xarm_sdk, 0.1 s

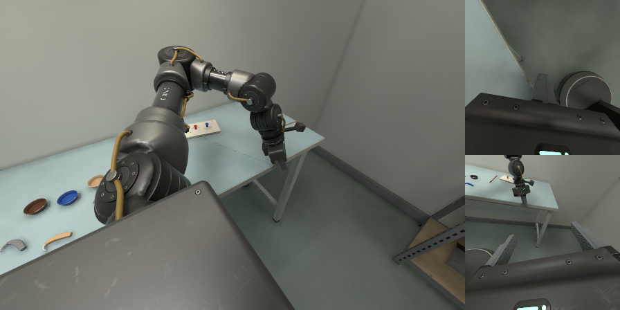R 505 -104 1031, 19 91 -38, 90 -1 43, 110. L 478 322 802, 32 -28 -91, -66 -75 0, 0. Camera 95 70 1246, 40 61 -68, 84 -54 0
right.set_servo_cartesian([504.8, -103.6, 1031.5, 131.5, -54.8, 132.4])
right.set_gripper_position(850)
left.set_servo_cartesian([478.1, 321.7, 801.6, -179.8, -25.1, -41.2])
left.set_gripper_position(0)

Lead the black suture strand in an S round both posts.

right.set_servo_cartesian([504.6, -103.7, 1031.7, 131.5, -54.8, 132.4])
left.set_servo_cartesian([477.7, 321.9, 805.0, -179.8, -25.1, -41.2])
left.set_gripper_position(2)
